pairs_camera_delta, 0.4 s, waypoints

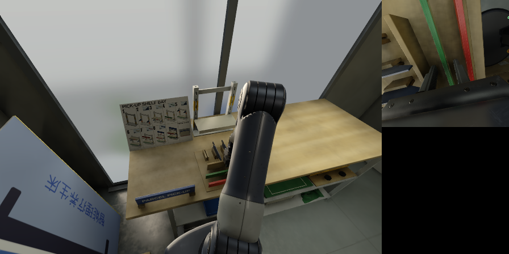R 210 228 843, 0 74 67, 24 65 -72, 38. Base. Camera 783, 0 -74 -67

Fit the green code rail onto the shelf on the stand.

position x=+0 y=+11 z=+10 rotation rx=+0.1 ry=+0.0 rz=+0.0
